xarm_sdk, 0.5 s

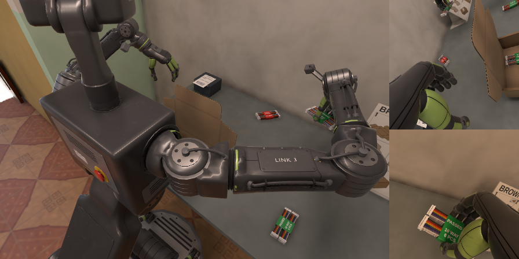R 606 -389 226, 4 11 -99, 93 -38 0, 45, tips 15 15 125, 21 75 126, 3 75 125, -12 75 121, -27 72 109. L 391 193 266, 4 -8 -100, -48 87 -9, 62, tips 15 -8 125, 21 -85 126, 4 -85 125, -13 -86 122, -27 -88 109. Base. Camera -176 -403 759, 57 44 -70, 61 -79 0
right.set_servo_cartesian([605.8, -388.5, 226.1, -179.8, -6.4, 67.7])
right.set_gripper_position(400)
right.move_thumb(15.5, 15.0, 124.5)
right.move_index(21.0, 75.2, 125.5)
right.move_middle(3.5, 75.1, 125.1)
right.move_ring(-12.5, 74.5, 121.1)
right.move_little(-27.0, 71.5, 109.0)
left.set_servo_cartesian([390.6, 192.7, 266.0, -174.9, 0.0, -150.9])
left.set_gripper_position(546)
left.move_thumb(14.7, -8.3, 124.7)
left.move_index(20.9, -84.9, 125.5)
left.move_middle(4.2, -85.1, 125.4)
left.move_ring(-12.6, -85.8, 121.7)
left.move_little(-27.4, -88.0, 109.3)
base.move(0.0, 0.0, 0.0)

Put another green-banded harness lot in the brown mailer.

right.set_servo_cartesian([504.2, -369.7, 255.7, -179.2, -5.6, 88.8])
right.set_gripper_position(269)
right.move_thumb(15.5, 30.3, 122.4)
right.move_index(20.3, 66.0, 123.5)
right.move_middle(3.7, 70.2, 124.1)
right.move_ring(-12.3, 72.8, 121.1)
right.move_little(-27.1, 71.4, 109.0)
left.set_servo_cartesian([390.8, 192.6, 266.1, -174.9, 0.0, -150.9])
left.move_index(20.9, -85.7, 125.5)
left.move_middle(4.2, -84.9, 125.4)
left.move_ring(-12.6, -86.3, 121.7)
left.move_little(-27.5, -88.3, 109.3)
base.move(-0.2, 0.0, 0.0)
